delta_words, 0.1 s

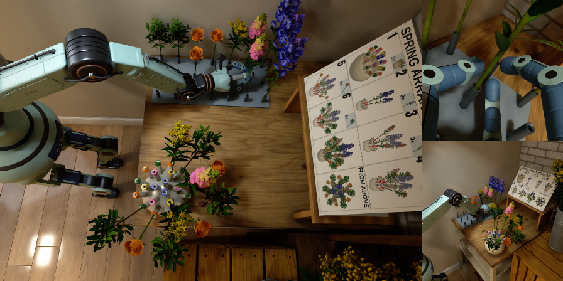R 180 874 560, 94 14 32, 32 3 -95, 20, tips 0 -19 146, 15 9 147, -15 9 146. Base. Camera 955, 4 95 32, 100 -4 0

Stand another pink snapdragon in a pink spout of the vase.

R left 2 away 1 close 1t500500500i500500500m500500500 B500500500
